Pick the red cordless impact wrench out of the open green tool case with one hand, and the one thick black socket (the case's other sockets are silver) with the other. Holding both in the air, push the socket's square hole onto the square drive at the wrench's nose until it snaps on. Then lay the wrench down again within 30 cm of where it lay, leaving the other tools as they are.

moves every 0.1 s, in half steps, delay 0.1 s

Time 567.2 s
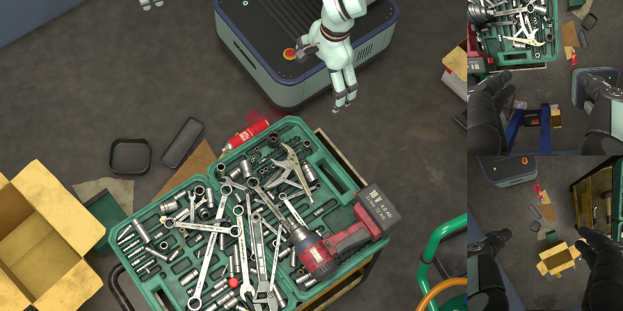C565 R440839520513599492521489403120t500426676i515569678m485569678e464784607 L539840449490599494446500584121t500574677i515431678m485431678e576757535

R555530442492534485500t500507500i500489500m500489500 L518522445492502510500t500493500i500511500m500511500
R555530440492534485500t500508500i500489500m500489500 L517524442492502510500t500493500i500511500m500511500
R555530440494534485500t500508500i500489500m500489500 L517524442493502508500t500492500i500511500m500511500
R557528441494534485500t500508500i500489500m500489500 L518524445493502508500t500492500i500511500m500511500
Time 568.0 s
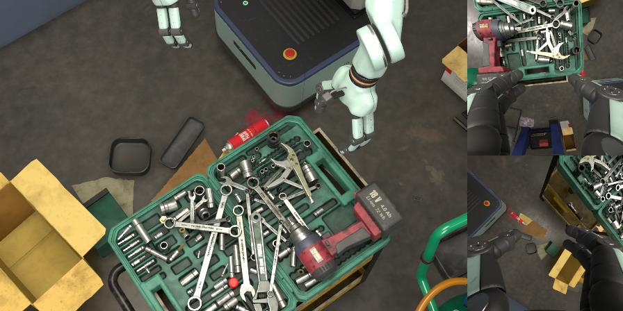C565 R464852494525593474468482407078t500446677i515547678m485547678e470791598 L546850424477596486449500586082t500554677i515450678m485450678e572766521

R557530441494534485500t500499500i500499500m500499500 L519524443493500508500t500487498i500513498m500513498
R555530442494534487500t500509499i500492499m500492499 L516524444492500510500t500498500i500501500m500501500
R557530443492534487500t500502500i500499500m500499500 L516524444492502510500t500494500i500501500m500501500
R557528443492534487500t500505500 L518522445492502510500t500503501i500494501m500494501
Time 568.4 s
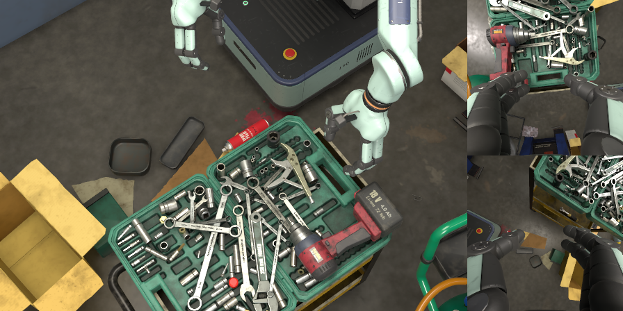C565 R478859480526589462441484421066t500453676i515542678m485542678e476794594 L550856411469593482450500586070t500548677i515455678m485455678e572774512

R557530441492534487500 L518522445491502510500i500496500m500496500
R557530441494534485500t500502500 L519524443491502510500t500502500
R557530441494534485500 L517524442493502508500
R554530440492534487500 L517524442493502508500
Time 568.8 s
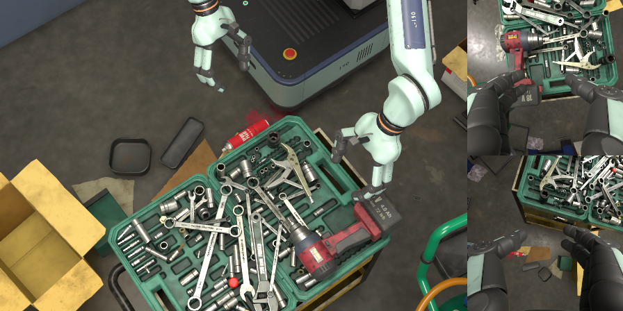C565 R489865469525585454424488436066t500455676i515543678m485543678e483799589 L554861400464591478451501587076t500550677i515452678m485452678e574784503

R557530441492534487500 L516524444492502510500
R557530443492534487500 L518522447492500510500
R557530441494534487500 L518522447493500508500
R557530443494534487500 L514520450493502508500
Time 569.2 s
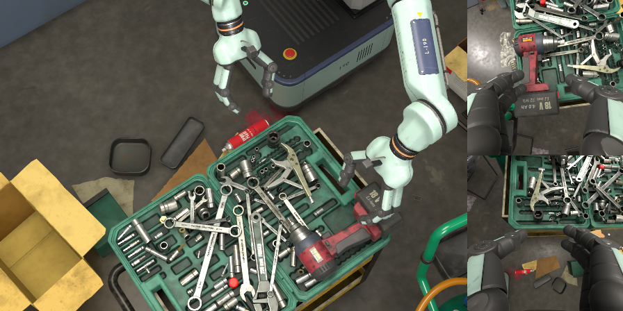C565 R501872456520581445409494458066t500455676i515543678m485543678e493807583 L557865388458587475452502588076t500550677i515451678m485451678e577798494

R551526447494530487500 L513518456495502509500
R545522454493526489500 L513514462496500507500
R530516468496518492500 L507510473496500505500
R515506486497508497500
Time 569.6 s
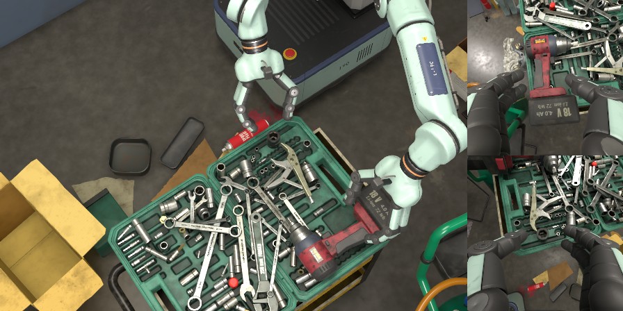C565 R511877446515578439403500476066t500455676i515543678m485543678e502819578 L559869380454584473453502588076t500550677i515451678m485451678e580815487

hold
L499496502498500499500
hold
hold
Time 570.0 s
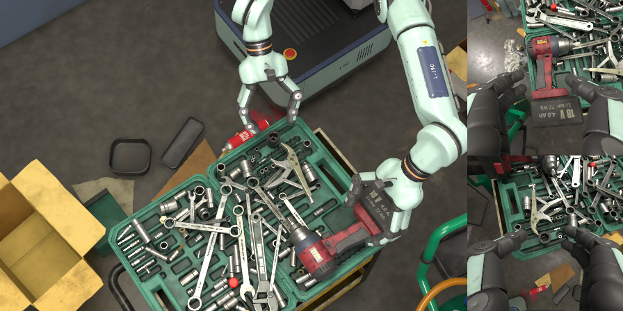C565 R511877446515577438403500477066t500455676i515543678m485543678e503819578 L560869380453584472453503588076t500550677i515451678m485451678e580814487

hold
hold
R501518498t500502500i500498500m500498500 L491520495t500498500i500502500m500502500
R502534494t500505500i500495500m500495500 L485542489t500495500i500505500m500505500
R503544492 L482558486t500495500
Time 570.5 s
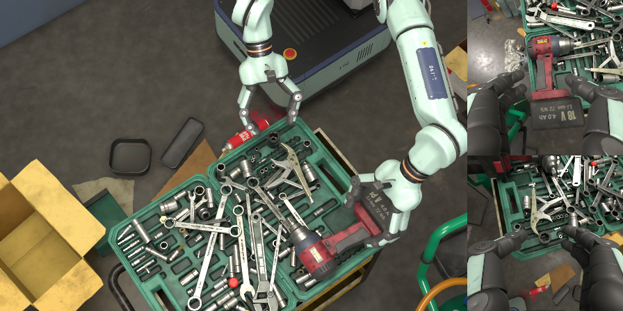C565 R511880446515577438403500477062t500457677i515542678m485542678e503821577 L558873379453584472453503588073t500548677i515453678m485453678e580817486

R503540492498500499500t500505500i500495500m500495500 L485558489t500495500i500505500m500505500
R501536496t500505500i500495500m500495500 L487550494t500495500i500505500m500505500
R499532496t500505500i500495500m500495500 L491544495t500495500i500505500m500505500
R501524496t500505500i500495500m500495500 L495536496t500495500i500505500m500505500
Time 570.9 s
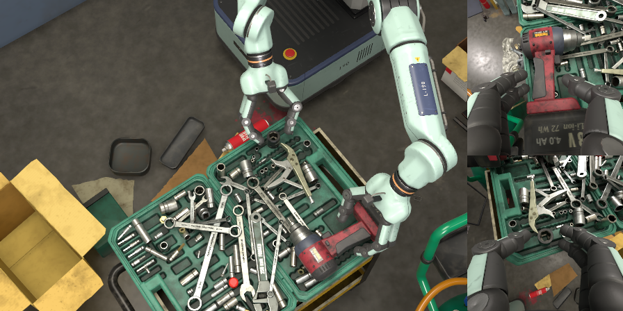C565 R511888444515577438403500477050t500463677i515536678m485536678e503826576 L555884377453584472453503588060t500542677i515459678m485459678e578823484

R501520498t500505500i500495500m500495500 L499526497t500495500i500505500m500505500
Rt500505500i500495500m500495500 L498512499t500495500i500505500m500505500
R500506500t500505500i500495500m500495500 Lt500495500i500505500m500505500
Rt500505500i500495500m500495500 Lt500495500i500505500m500505500
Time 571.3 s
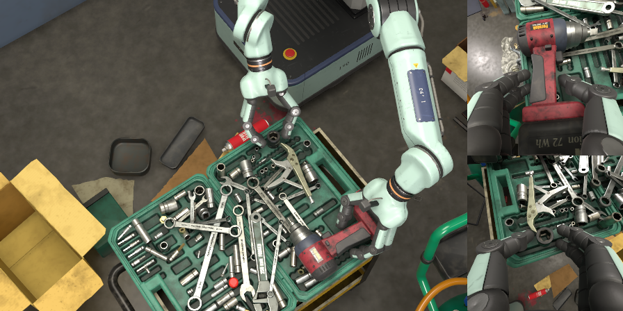C565 R511890444515576437403500477037t500470677i515529678m485530678e503828576 L555888376453584472453503588047t500535677i515466678m485466678e578824484

Rt500505500i500495500m500495500 Lt500495500i500505500m500505500
Rt500505500i500495500m500495500 Lt500495500i500505500m500505500
Rt500500501i500495500m500495500 Lt500495500i500505500m500505500
Rt500499500i500495500m500495500 Lt500499500i500501500m500501500
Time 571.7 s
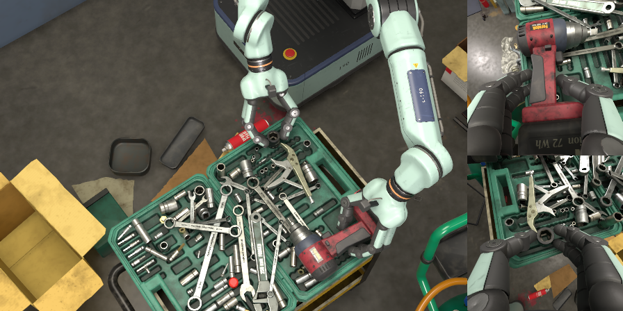C565 R512891444515576437403500476029t500473677i515524678m485525678e503828576 L555888376453584472453503588039t500532677i515469679m485470678e578824484

Ri500499500m500495500 Lt500487495i500510497m500510497
Ri500501500m500495500 L500500500t500474490i500519494m500519494
Rt500502500i500499500m500499500 Lt500465484i500527490m500526490
Rt500515495i500488496m500489496
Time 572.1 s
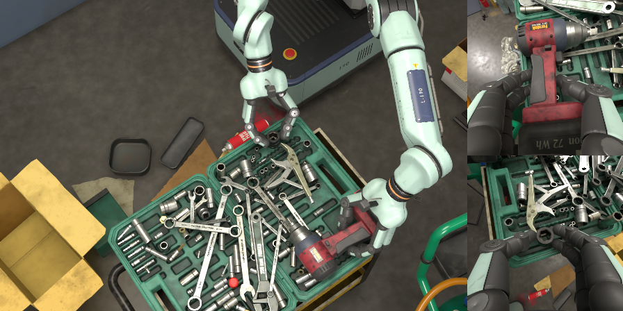C565 R511891444515576437403500477028t500473677i515523678m485523679e503828576 L555888376453584472453503588036t500529676i515471678m485471678e578824484

Rt500528489i500478492m500480492 Lt500466485m500526491
Rt500534484i500474489m500473489
Rt500532484m500474489 Li500527491
Ri500473489m500473489
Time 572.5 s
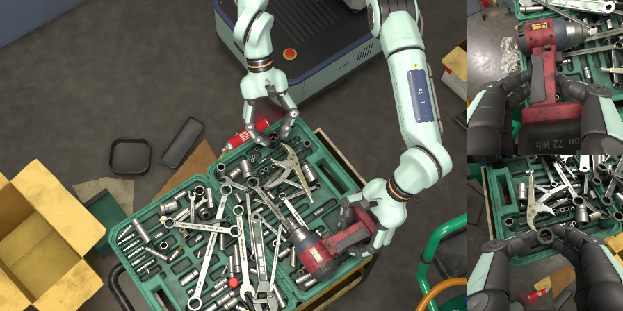C565 R512891444515577438403500476023t500476676i515521678m485522678e503828576 L555888376453584472453503588036t500529676i515471678m485471678e578824484

hold
Rt500531485
hold
hold
hold
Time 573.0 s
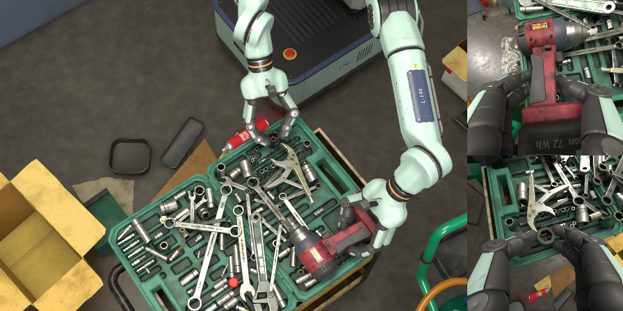C565 R512891444515577438403500476023t500476676i515521678m485522678e503828576 L555888376453584472453503588036t500529676i515471678m485471678e578824484

hold
hold
hold
hold
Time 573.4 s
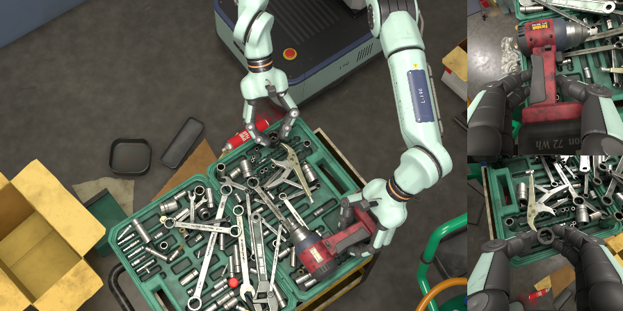C565 R512891444515577438403500476023t500476676i515521678m485522678e503828576 L555888376453584472453503588036t500529676i515471678m485471678e578824484

hold
hold
hold
hold
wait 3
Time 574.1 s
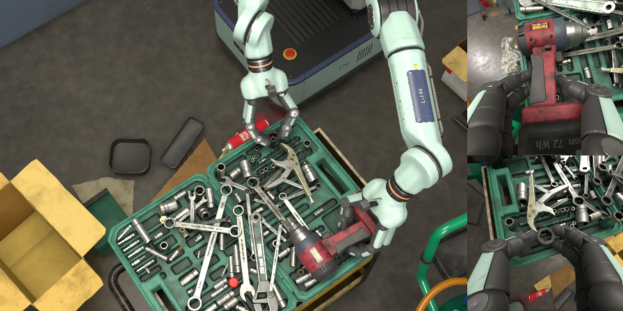C565 R512891444515577438403500476023t500476676i515521678m485522678e503828576 L555888376453584472453503588036t500529676i515471678m485471678e578824484

hold
hold
hold
hold
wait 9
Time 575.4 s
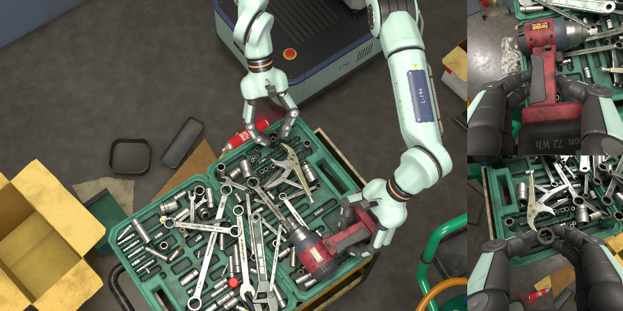C565 R512891444515577438403500476023t500476676i515521678m485522678e503828576 L555888376453584472453503588036t500529676i515471678m485471678e578824484

hold
hold
hold
hold
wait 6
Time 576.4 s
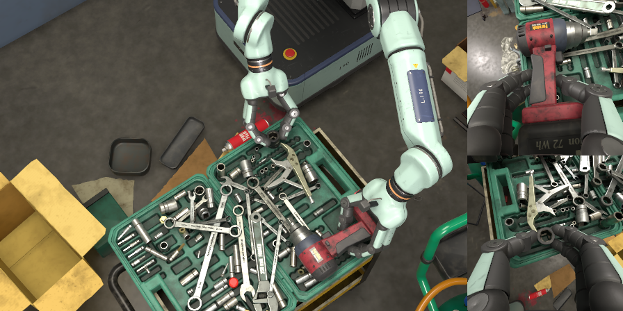C565 R512891444515577438403500476023t500476676i515521678m485522678e503828576 L555888376453584472453503588036t500529676i515471678m485471678e578824484

hold
hold
hold
hold
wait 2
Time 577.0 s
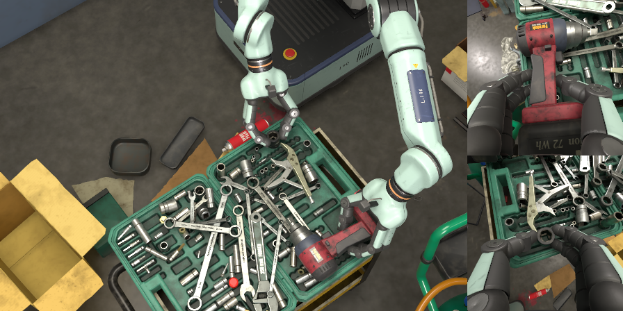C565 R512891444515577438403500476023t500476676i515521678m485522678e503828576 L555888376453584472453503588036t500529676i515471678m485471678e578824484

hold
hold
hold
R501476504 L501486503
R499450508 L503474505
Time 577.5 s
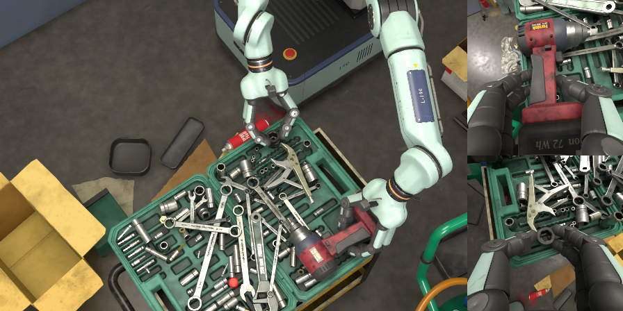C565 R512890444515577438403500477023t500476676i515521678m485522678e503827576 L555888376454584472453503588036t500529676i515471678m485471678e578824484

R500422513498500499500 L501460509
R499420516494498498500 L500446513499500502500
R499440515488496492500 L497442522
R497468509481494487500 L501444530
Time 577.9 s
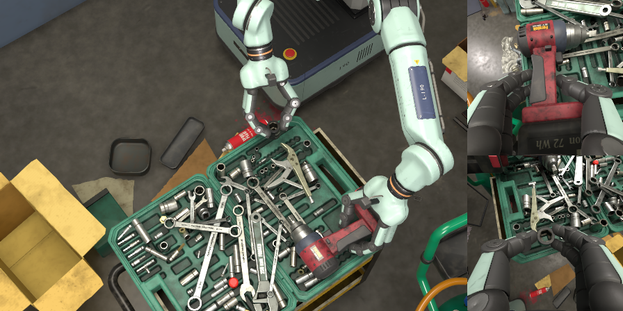C565 R512877446517575436403501476023t500476676i515521678m485522678e500813580 L555883378454584472453503588036t500529676i515471678m485471678e578816486

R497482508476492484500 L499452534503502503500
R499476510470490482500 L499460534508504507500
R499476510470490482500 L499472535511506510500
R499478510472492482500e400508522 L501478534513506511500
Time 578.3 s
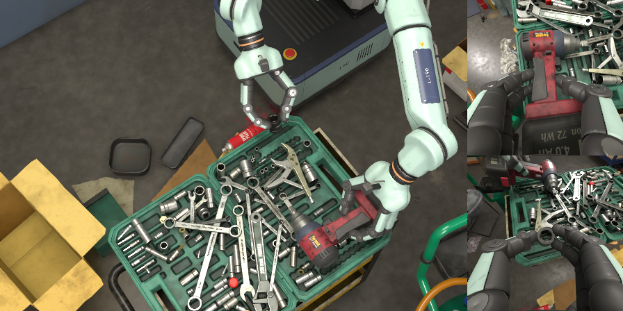C565 R512872447529559425405507469023t500476676i515521678m485522678e483806585 L555877384451584476454499589036t500529676i515472678m485470678e580809489

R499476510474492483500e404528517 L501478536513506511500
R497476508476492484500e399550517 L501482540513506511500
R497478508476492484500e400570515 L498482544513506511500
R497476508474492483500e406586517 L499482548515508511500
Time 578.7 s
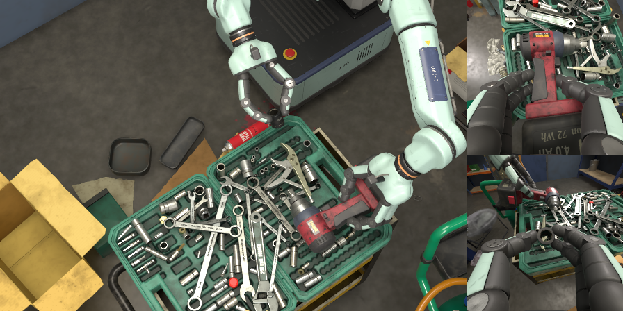C565 R512868448539541418408512463023t500476676i515521678m485522678e464814589 L554875391445582485458488590036t500529676i515472678m485470678e582807490

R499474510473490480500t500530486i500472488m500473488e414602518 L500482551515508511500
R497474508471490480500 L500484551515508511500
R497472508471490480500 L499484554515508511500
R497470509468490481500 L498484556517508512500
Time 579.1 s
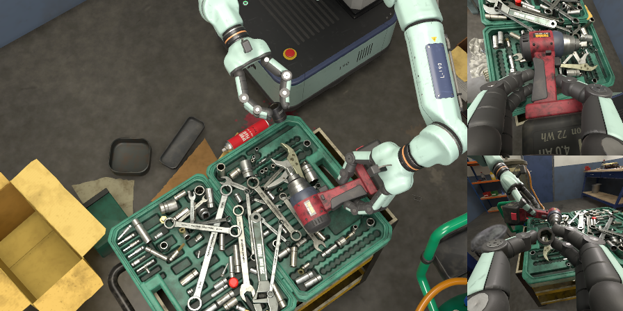C565 R512862449548519414412516455023t500476676i515521678m485522678e449836592 L554874401439579496465477591036t500529676i515472678m485470678e584804492

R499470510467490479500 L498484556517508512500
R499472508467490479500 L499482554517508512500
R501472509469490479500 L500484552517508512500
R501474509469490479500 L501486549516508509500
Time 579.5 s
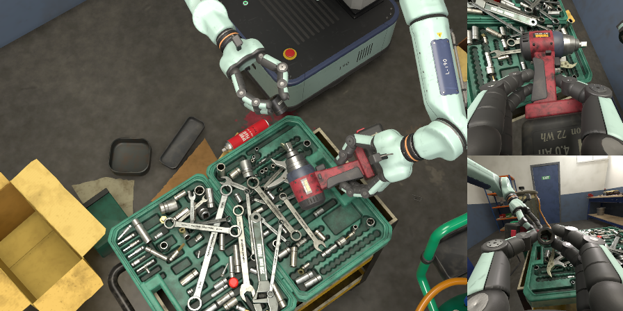C565 R512854451555490417419517444023t500476676i515521678m485522678e447861594 L553872414433574510473463589036t500529676i515471678m485470678e586801494

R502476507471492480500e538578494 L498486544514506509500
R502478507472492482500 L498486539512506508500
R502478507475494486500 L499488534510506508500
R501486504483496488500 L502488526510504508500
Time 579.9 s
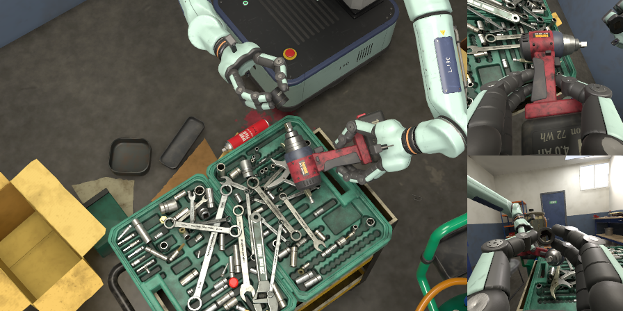C565 R512850452557470424424515437023t500476676i515521678m485522678e455874592 L552872422430570517478456587036t500529676i515471678m485469678e588799495

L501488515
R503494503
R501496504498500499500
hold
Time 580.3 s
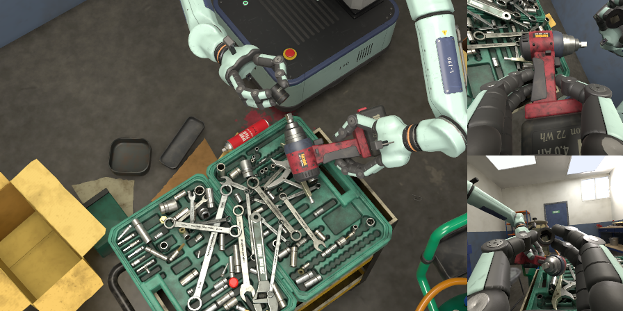C565 R512848452557464426425515435023t500476676i515521678m485522678e457876591 L552871424429568520480453586036t500528676i515471678m485469678e588799495

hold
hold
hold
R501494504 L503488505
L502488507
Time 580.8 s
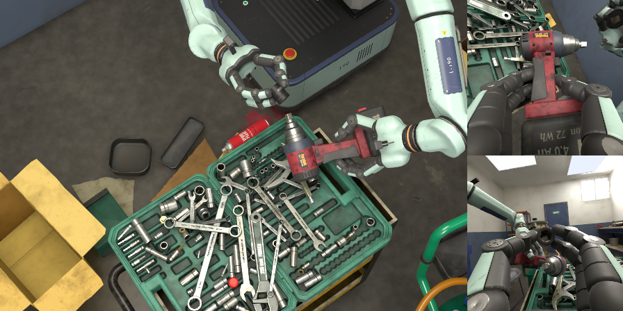C565 R512848452557463426425514435023t500476676i515521678m485522678e457876591 L552871424429568520480453586036t500528676i515471678m485469678e588799495

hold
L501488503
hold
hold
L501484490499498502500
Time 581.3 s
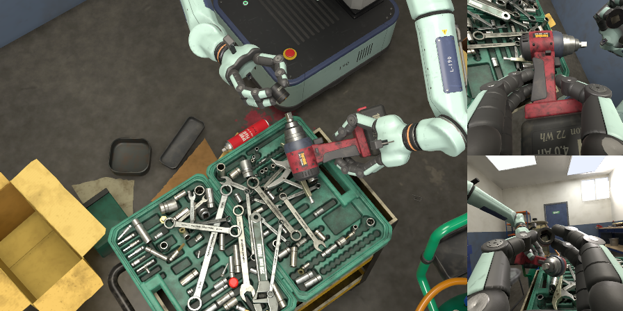C565 R512848452557463426425514435023t500476676i515521678m485522678e457876591 L552871424429568520480453586036t500528676i515471678m485469678e588799495

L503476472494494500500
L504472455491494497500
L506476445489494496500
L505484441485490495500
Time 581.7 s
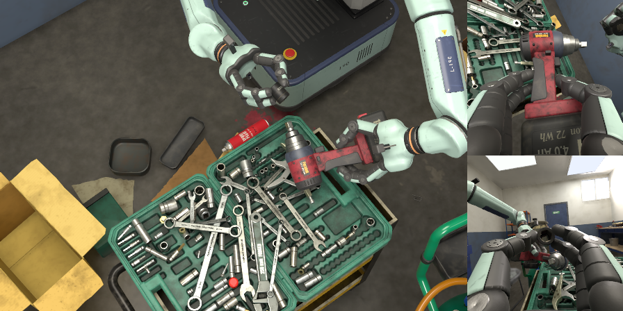C565 R512848452557463426425514435023t500476676i515521678m485522678e457876591 L552868415430571513475460588036t500528676i515471678m485469678e587803493

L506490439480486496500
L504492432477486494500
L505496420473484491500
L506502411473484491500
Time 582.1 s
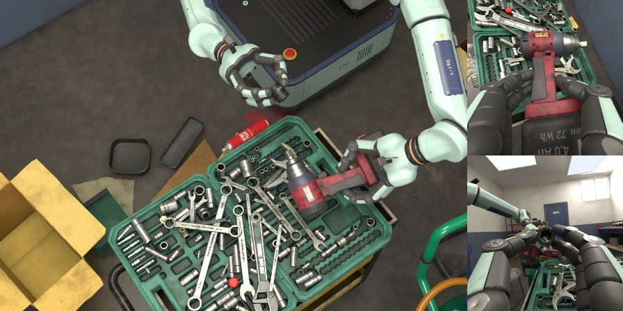C565 R512848452557463426425514435023t500476676i515521678m485522678e457876591 L553870399435575494465476591036t500528676i515471678m485469678e585807491

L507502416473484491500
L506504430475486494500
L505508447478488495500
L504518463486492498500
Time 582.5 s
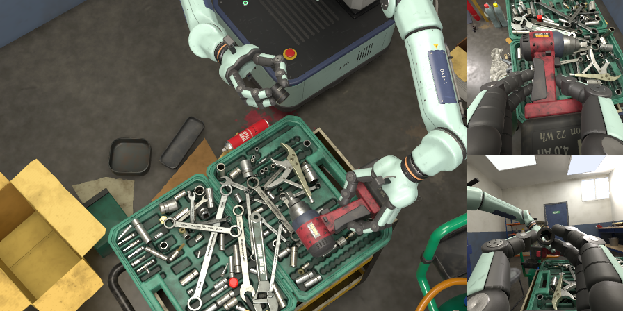C565 R512848452557463426425514435023t500476676i515521678m485522678e457876591 L554874383441577476456494589036t500529676i515471678m485469678e584812488

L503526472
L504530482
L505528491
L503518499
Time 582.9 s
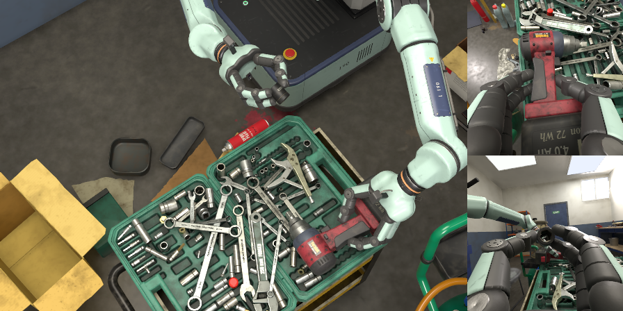C565 R512848452557463426425515435023t500476676i515521678m485522678e457876591 L554883378442577473454497589036t500529676i515471678m485469678e583821485

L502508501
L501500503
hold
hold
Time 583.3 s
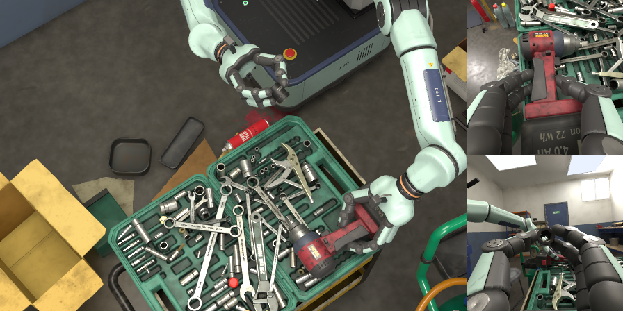C565 R512848452557463426425514435023t500476676i515521678m485522678e457876591 L554885378441576472454497589036t500529676i515471678m485469678e583823485

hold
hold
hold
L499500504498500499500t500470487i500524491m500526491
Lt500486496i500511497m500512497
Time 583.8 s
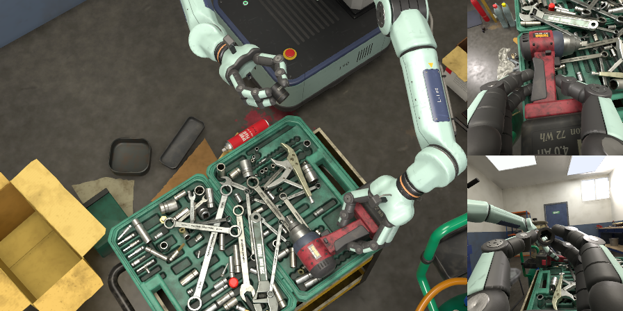C565 R512848452557463426425514435023t500476676i515521678m485522678e457876591 L554885378442576472454497589036t500529676i515471678m485469678e583822485

Lt500501500i500501500m500500501
Li500499500m500499500
Lt500501500
Lm500500499
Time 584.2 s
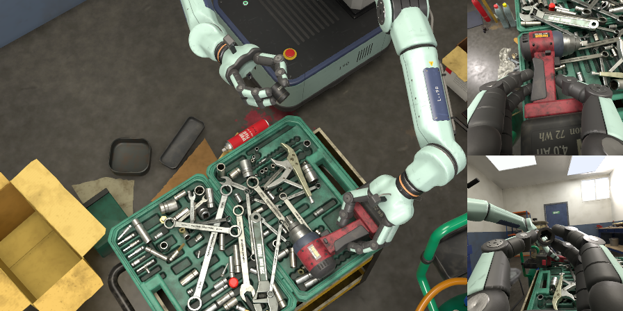C565 R512848453557463426425514435023t500476676i515521678m485522678e457876591 L554885378442576472454498589040t500531676i515468679m485467679e583822485

Lt500502500i500499500m500499500
Lt500506500i500495500m500495500
Lt500511499i500491499m500492499
Lt500512499m500494499
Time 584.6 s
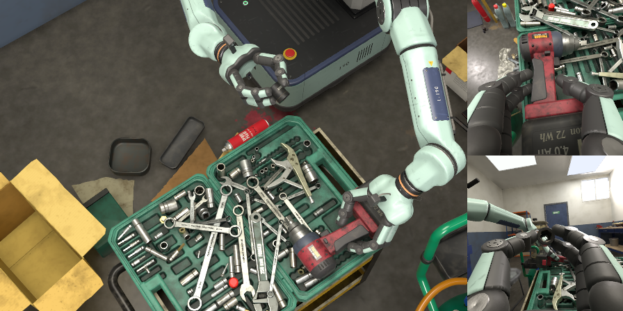C565 R512848453557463426425514435023t500476676i515521678m485522678e457876591 L554885378442576472454497589050t500536676i515464678m485463678e583821485

Lt500510500i500496500
L500500500500500500500t500505500
Lt500500501
Lt500496501i500501500
